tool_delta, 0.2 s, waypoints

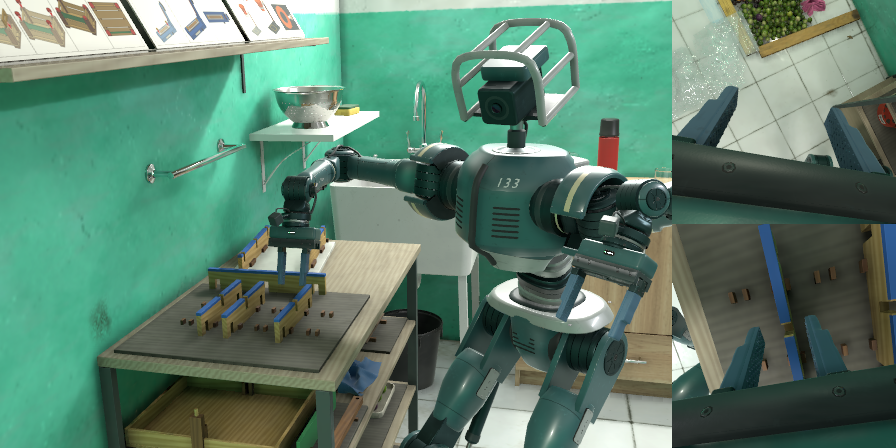R -120 564 1631, -9 94 -32, -96 0 28, 40. L 371 453 1071, -45 83 -32, -58 -1 81, 84. Base. Camera 681, -1 26 97, 100 3 0

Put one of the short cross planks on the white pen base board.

R502499506500500500500 L500500500500499499500 B500500501
